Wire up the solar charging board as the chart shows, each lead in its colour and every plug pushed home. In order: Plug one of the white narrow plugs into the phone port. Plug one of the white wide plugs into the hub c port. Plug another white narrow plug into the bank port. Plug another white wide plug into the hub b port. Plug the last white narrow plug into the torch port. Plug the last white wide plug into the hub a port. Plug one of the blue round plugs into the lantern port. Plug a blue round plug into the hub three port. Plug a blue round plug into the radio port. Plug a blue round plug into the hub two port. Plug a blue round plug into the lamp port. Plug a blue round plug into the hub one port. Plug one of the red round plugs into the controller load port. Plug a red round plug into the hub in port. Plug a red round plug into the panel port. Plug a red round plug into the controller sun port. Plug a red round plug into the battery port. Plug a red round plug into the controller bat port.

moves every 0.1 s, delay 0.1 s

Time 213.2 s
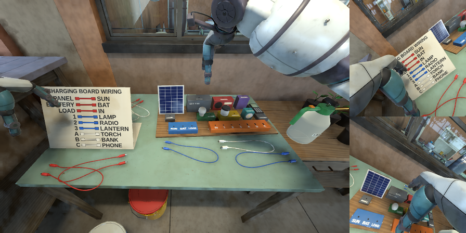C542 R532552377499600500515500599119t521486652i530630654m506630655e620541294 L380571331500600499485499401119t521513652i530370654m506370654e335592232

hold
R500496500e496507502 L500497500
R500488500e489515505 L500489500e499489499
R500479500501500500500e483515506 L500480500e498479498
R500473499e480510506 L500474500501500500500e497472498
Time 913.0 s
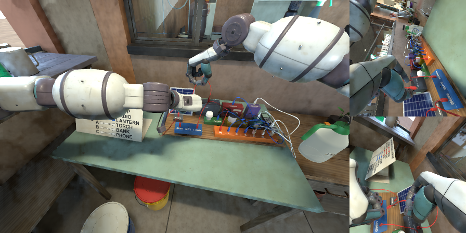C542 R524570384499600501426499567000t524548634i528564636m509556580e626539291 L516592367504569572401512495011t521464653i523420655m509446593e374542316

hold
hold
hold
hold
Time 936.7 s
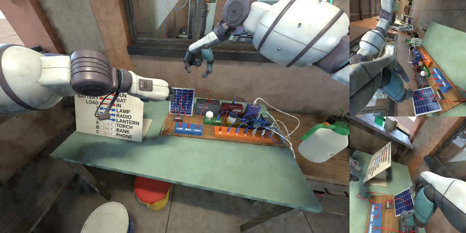C542 R524558390499600500425500566039t522517645i522599647m509554593e620534295 L487570354516569571401512511012t521465653i523419655m508445593e344530286

done
